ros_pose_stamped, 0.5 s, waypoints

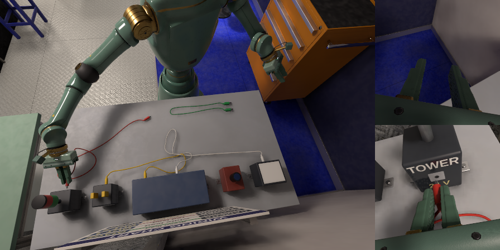R 429 -815 58, 75 -33 -58, -41 -91 0, 11. L 552 263 171, 72 39 -57, 49 -87 2, 33. Base. Camera 744 -452 840, -31 24 -92, 54 84 4
right_pose: {position: {x: 0.4291, y: -0.8149, z: 0.0578}, orientation: {x: 0.869, y: -0.185, z: 0.450, w: 0.095}}
right_gripper: {position: 0.0106}
left_pose: {position: {x: 0.5518, y: 0.2625, z: 0.1713}, orientation: {x: -0.857, y: -0.228, z: -0.449, w: 0.110}}
left_gripper: {position: 0.0334}
base: {forward: 0.0000, left: 0.0000, turn_left: 0.000}

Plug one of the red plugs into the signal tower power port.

right_pose: {position: {x: 0.4435, y: -0.8218, z: 0.0530}, orientation: {x: 0.868, y: -0.185, z: 0.450, w: 0.096}}
right_gripper: {position: 0.0001}
left_pose: {position: {x: 0.5516, y: 0.2626, z: 0.1713}, orientation: {x: -0.857, y: -0.229, z: -0.449, w: 0.110}}
